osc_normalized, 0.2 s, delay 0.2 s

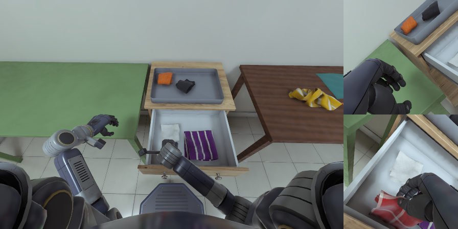R 311 31 810, -19 5 -98, 98 -3 -20, 0, tips 16 61 119, 21 74 125, 4 72 125, -12 69 122, -27 71 109. L 401 279 924, 19 -11 -98, -95 24 -21, 27, tips 15 -26 124, 21 -68 125, 4 -67 125, -13 -68 122, -28 -70 109. Base. Head 0 56. Camera 103 1 1490, 56 0 -83, 0 -100 0

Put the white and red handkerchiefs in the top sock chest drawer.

[0.000, 0.000, 0.000, 0.000, 0.000, 0.000, 1.00, 0.000, 0.000, 0.000, 0.000, 0.000, 0.000, 0.000, 0.000, 0.000, 0.000, 0.000, 0.000, 0.000, 0.000, 0.000, 0.000, 0.000, 0.000, 0.000, 0.000, 0.000, 0.43, 0.000, 0.000, 0.000, 0.000, 0.000, 0.000, 0.000, 0.000, 0.000, 0.000, 0.000, 0.000, 0.000, 0.000, 0.000, 0.000, 0.000, 0.000, 0.000, 0.000]
